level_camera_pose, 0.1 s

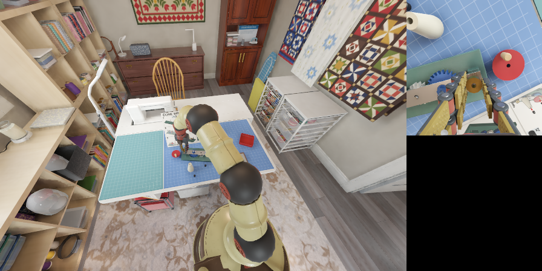R -147 890 598, 0 100 0, -96 0 30, 25. Camera 988, 0 77 64, 100 0 0
R463722399500600500404500530025

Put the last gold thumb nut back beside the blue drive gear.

R463724402500600501400500506020
